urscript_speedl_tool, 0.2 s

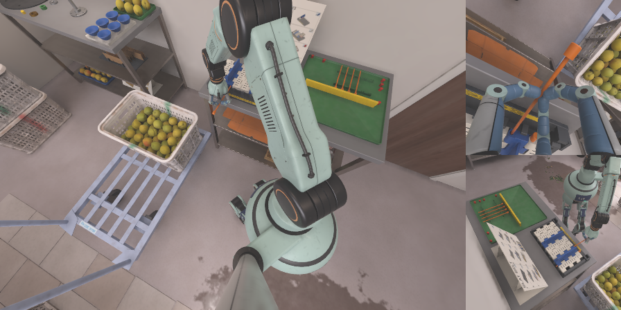R -68 653 567, 1 100 1, -91 0 41, 4, tips 0 -13 132, 7 5 132, -7 4 132. Base. Head -34 68. Camera 1481, 0 92 38, 100 0 0

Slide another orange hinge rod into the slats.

speedl(in_tool([-0.061, -0.001, 0.002, 0.00, 0.00, 0.00]), a=5)
rq_move(255)
set_thumb([0.000, 0.000, 0.000])
set_index([0.000, 0.000, 0.000])
set_middle([0.000, 0.000, 0.000])
set_base([0.000, 0.000, 0.00])
set_head([0.00, 0.00])
